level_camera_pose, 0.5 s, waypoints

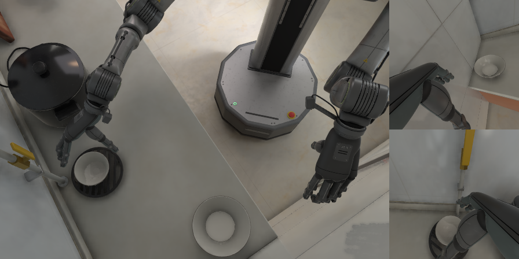R -318 961 249, 13 86 -48, -96 -1 -29, 114, tips 19 -18 145, 27 141 141, 5 143 146, -16 139 140, -34 125 121. L 310 823 173, 0 100 0, 22 0 98, 114, tips 18 13 147, 25 -124 148, 5 -124 149, -15 -125 145, -33 -123 122. Camera 1918, 0 94 33, 100 0 0
R420740312513586452404499471114t500500500i500500500m500500500r500500500l500500500 L577706293500600500522500598114t500500500i500500500m500500500r500500500l500500500

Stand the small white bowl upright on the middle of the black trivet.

R423734315514586452404499470114i500503498l500501499 L578706293500600500522500598114
